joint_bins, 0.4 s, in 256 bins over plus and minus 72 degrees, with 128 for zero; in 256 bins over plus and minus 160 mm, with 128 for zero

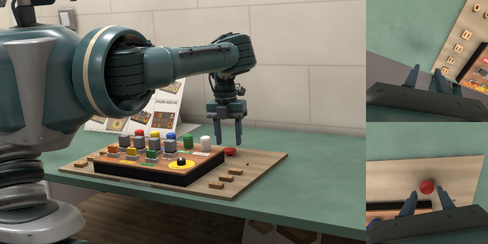R joints 89 19 -109 60 -81 73 -151, 582 -146 60, -1 -1 -100, 18 -98 0, 50. L joints 70 76 -67 116 88 -96 49, 384 351 164, 0 0 -100, 18 -98 0, 38. Torso joints 372. Base. Camera -730 -902 530, 79 55 -26, 55 -83 -9

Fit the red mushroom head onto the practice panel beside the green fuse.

127 128 128 128 128 127 127 116 128 128 128 128 128 128 128 88 128 128 128 128
